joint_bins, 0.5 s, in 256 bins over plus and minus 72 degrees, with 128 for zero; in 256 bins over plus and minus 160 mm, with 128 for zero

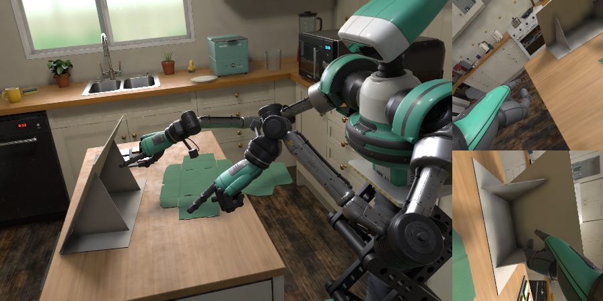R joints 56 36 -39 77 15 -55 -2, 717 -329 980, 37 -53 -76, 91 36 19, 0, tips 38 83 86, 27 142 99, 5 40 64, -10 38 59, -24 37 55. L joints 52 37 -29 116 37 -102 39, 520 181 1044, 0 0 -100, -100 0 0, 0, tips 38 -83 86, 27 -142 99, 5 -41 64, -10 -38 58, -26 -36 55. Torso joints 274. Base. Camera 654 919 1516, -16 -91 -39, -98 20 -8

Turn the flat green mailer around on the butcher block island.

130 137 142 112 173 101 106 1 128 128 128 128 128 128 128 128 128 128 128 128 128 128 128 128 128 128 128 128 128 128 0 128 128 128 128 128 128 128 128 128 128 128 128 128 128 128 128 128 128 128
